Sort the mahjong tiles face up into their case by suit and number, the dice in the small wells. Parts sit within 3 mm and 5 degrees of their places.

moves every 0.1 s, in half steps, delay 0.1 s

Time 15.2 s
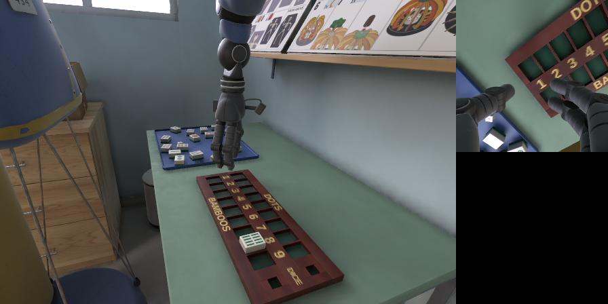C523 R503565400500600500469500405051t500463677i515536678m485536678e526432304

R480498602500462500500e512500605
R482498601502462499500e506496599
R482496601502462499500e502500597
R483504594502464499500e500506589
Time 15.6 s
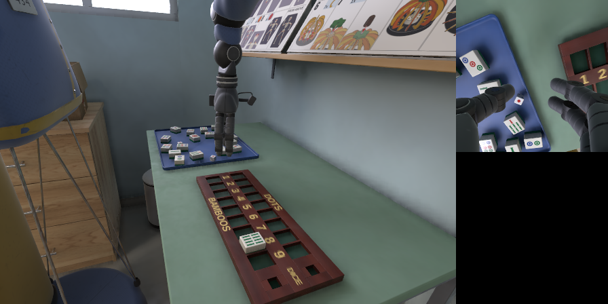C523 R499565421500600499498499400051t500463677i515536678m485536678e529431327

R485516581500468500500e501516577
R488522561500476500500e500522559
R492520543502484499500e500520538
R495514523502492499500e501512518
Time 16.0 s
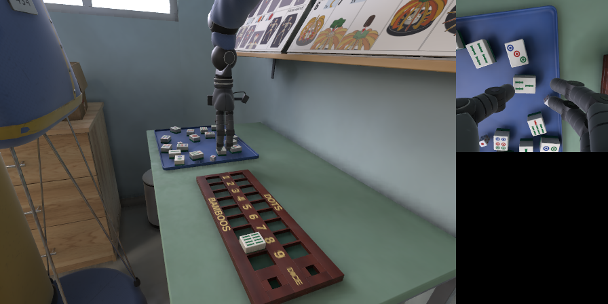C523 R496570438500600499520499402051t500463677i515536678m485536678e528434348

R496504509e500504504
hold
hold
hold
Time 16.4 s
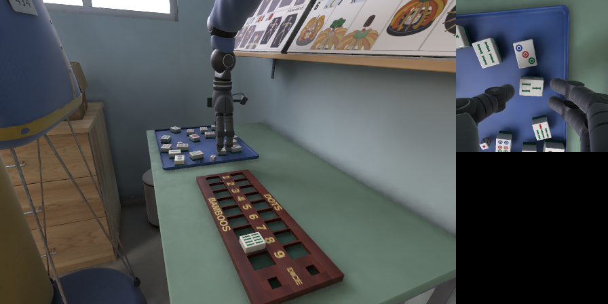C523 R496570439500600500521500402051t500463677i515536678m485536678e528434349

R499516503t500505500i500494500m500494500
R498528505
R498524505t500505500
R499510503t500505500i500494500m500494500
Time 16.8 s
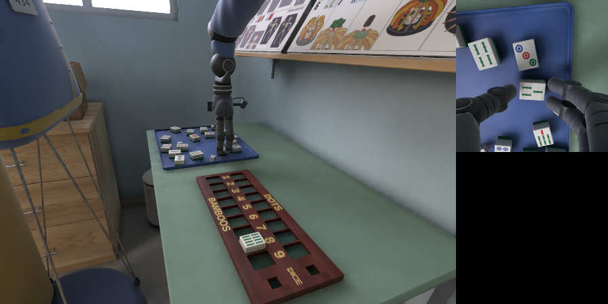C523 R496574439500600500521500402042t500467677i515532678m485532678e529437350

Rt500505500i500494500m500494500
Rt500505500i500494500m500494500
Rt500502499i500498499m500498499
R496496502t500506498i500497498m500497498
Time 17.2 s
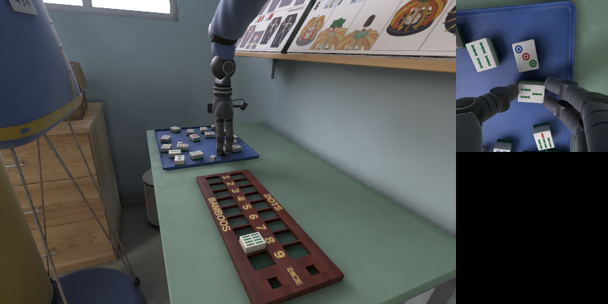C523 R496575439500600500521500402036t500469677i515528679m485528679e529438350

R496488502t500507498i500496498m500496498
R498476501i500495499m500495499
R498464496500502500500
R498458492500506500500
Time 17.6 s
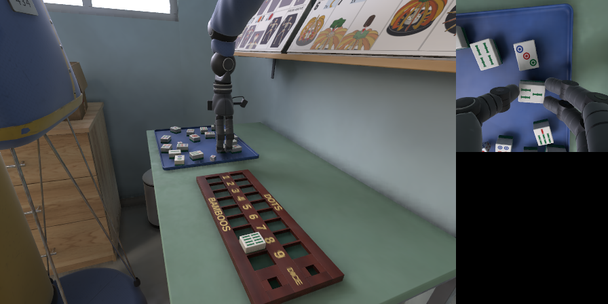C523 R496572439500600500521500402036t500470677i515528678m485528678e528437350

R499460482500512500500
R498468471500518500500
R499478460500526500500
R500486450498532501500e504498445
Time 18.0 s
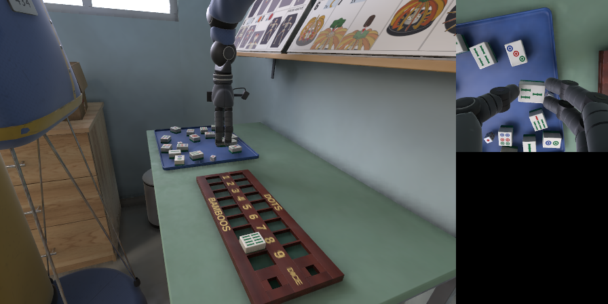C523 R496565434500600500510500401036t500470677i515528678m485528678e528432344

R502492444498536501500e502496442
R500496441500536500500
R498496442500538500500
R500496441498538501500
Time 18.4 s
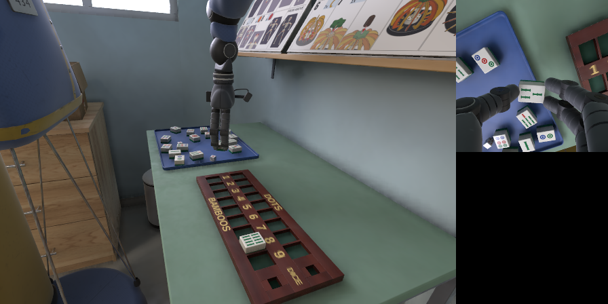C523 R497564420500600501480501402036t500470677i515528678m485528678e529432328

R500498441498538501500
R500498441500538500500
R500498441500536500500
R500498441498536501500e492500436
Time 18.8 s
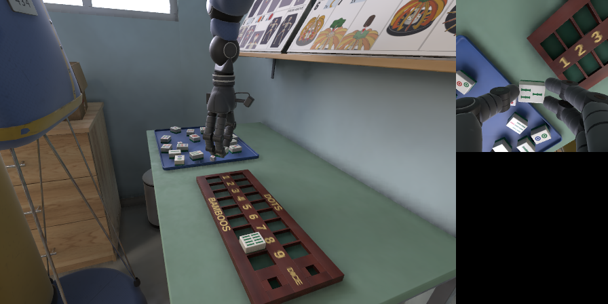C523 R497563409500600501457501410036t500470677i515528678m485528678e528433318

R500498441498538501500
R501498443497538499500
R500498441497538499500
R500498441500538500500
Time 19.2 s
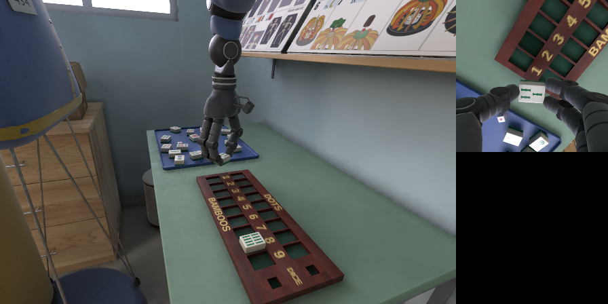C523 R498564395500600500431500428036t500470677i515528678m485528678e526434301

R500498441500538500500
R500498441500536500500e480504429
R499496444498536501500
R499496448498534501500
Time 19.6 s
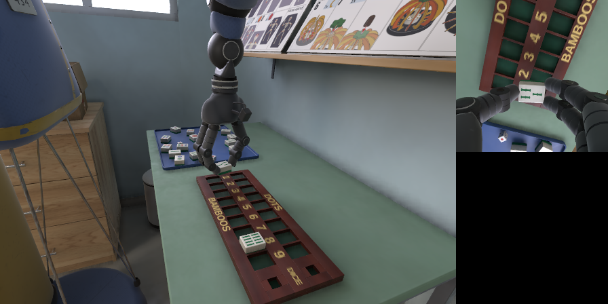C523 R498564383500600501416500446036t500470677i515528678m485528678e523435290

R498502455497528499500
R499508464499522498500
R499516478500514500500
R499524489500508500500
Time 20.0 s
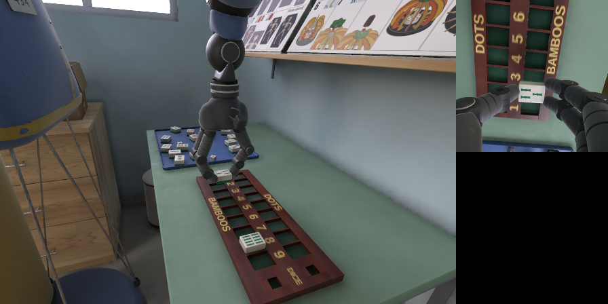C523 R498565374500600500407500464036t500470677i515528678m485528678e519436279

R498528496
R498526501e503518501
R498516501
hold
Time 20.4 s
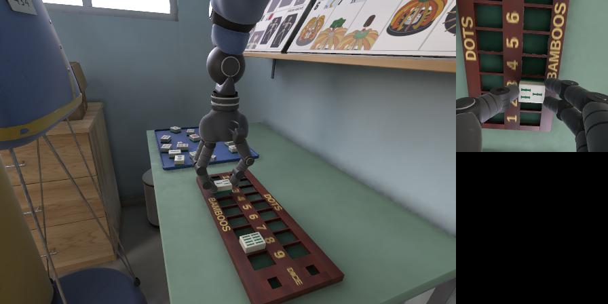C523 R499571373500600500406500466036t500470677i515528678m485528678e520441278

hold
hold
R496500500
R496504500
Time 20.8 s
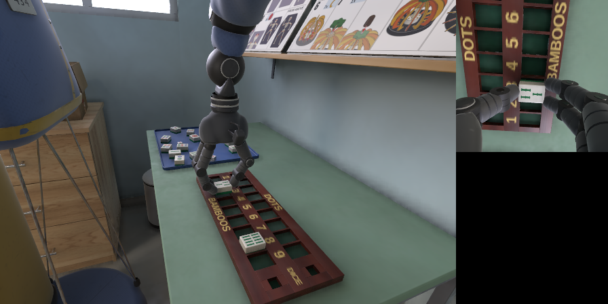C523 R498571373500600500406500466036t500470677i515528678m485528678e520441278

R497506499
R498506501
R498506501
R498506501
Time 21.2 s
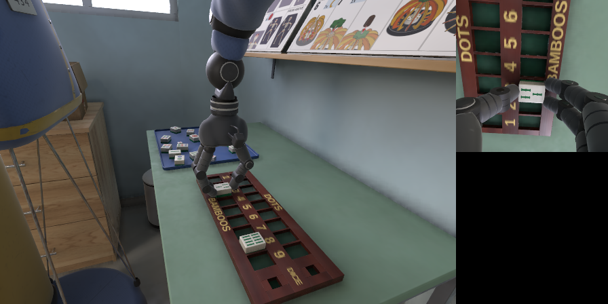C523 R498573373500600500406500466036t500470677i515528678m485528678e520442278

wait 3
Rt500503499i500498499m500498499
Rt500499500i500499500m500499500
Rt500498500i500502500m500502500
Rt500497500i500503500m500503500
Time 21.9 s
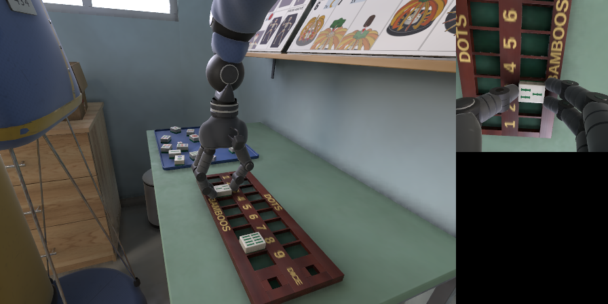C523 R498574373500600500406500466038t500468677i515529678m485529678e520443278

Rt500497500i500504500m500504500
Rt500495500i500507500m500507500
hold
hold
